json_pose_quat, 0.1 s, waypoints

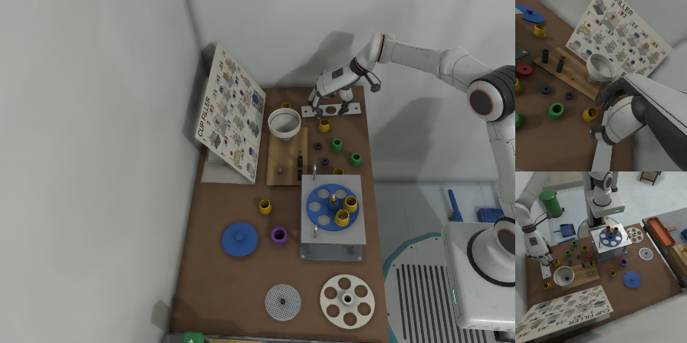R 522 -502 83, 0 2 -100, 100 1 0, 50, tips 21 31 176, 34 102 178, 9 102 178, -14 57 94, -30 55 84. Base. Camera 596 445 1173, 13 -53 -84, -99 -8 -10
{"arm": {"position": [0.522, -0.502, 0.083], "rotation": [0.009, -0.703, -0.711, -0.006], "gripper": 0.050, "thumb": [0.021, 0.031, 0.176], "index": [0.034, 0.102, 0.178], "middle": [0.009, 0.102, 0.178], "ring": [-0.014, 0.057, 0.094], "little": [-0.030, 0.055, 0.084]}, "base": [0.000, 0.000, 0.000]}

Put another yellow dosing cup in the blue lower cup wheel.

{"arm": {"position": [0.523, -0.502, 0.075], "rotation": [0.003, -0.704, -0.710, -0.005], "gripper": 0.049, "middle": [0.009, 0.103, 0.178], "ring": [-0.014, 0.057, 0.095], "little": [-0.030, 0.055, 0.085]}, "base": [0.000, 0.000, 0.001]}
